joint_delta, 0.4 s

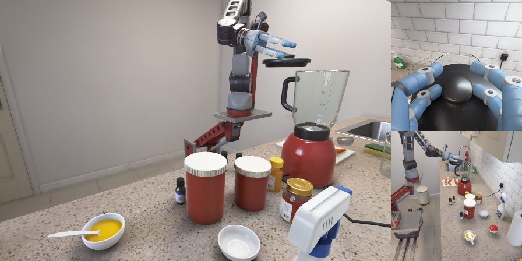R joints 52 14 109 86 61 -29, 749 -318 421, 91 24 -33, 26 -97 0, 37, tips 18 -26 146, 18 26 146, -18 30 147, -18 -30 147. Torso joints 508. Base. Camera 1187 -944 366, -81 51 -29, 53 85 -1

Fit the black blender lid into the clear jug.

R432534450525444522499t500500500i500500500m500462485r500539484 B500500500
